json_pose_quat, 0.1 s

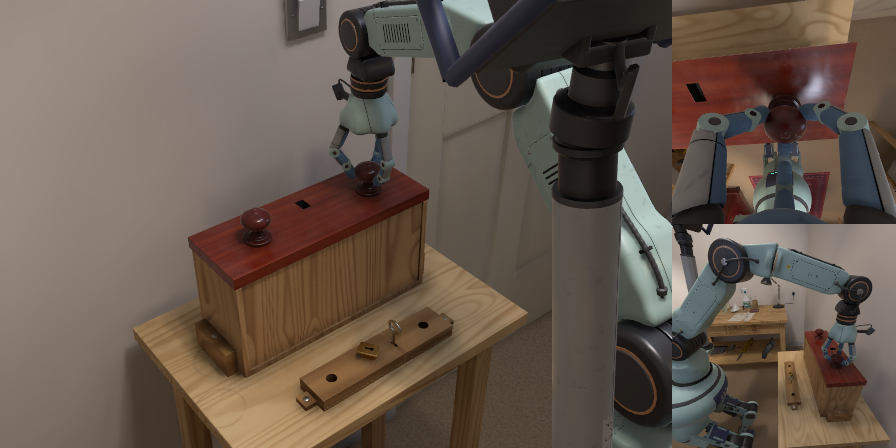R 568 -71 969, 0 0 -100, -57 -82 0, 39, tips 0 -27 145, 25 13 145, -24 15 145. Base. Camera -321 671 1673, 65 -49 -58, -61 -79 -1
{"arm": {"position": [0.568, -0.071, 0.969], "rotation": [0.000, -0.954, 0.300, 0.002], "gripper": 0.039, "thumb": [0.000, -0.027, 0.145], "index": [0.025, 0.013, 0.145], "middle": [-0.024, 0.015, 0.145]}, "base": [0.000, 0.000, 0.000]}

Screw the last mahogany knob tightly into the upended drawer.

{"arm": {"rotation": [0.000, -0.953, 0.302, 0.003], "gripper": 0.026, "thumb": [0.000, -0.021, 0.143], "index": [0.016, 0.009, 0.142], "middle": [-0.016, 0.009, 0.142]}}
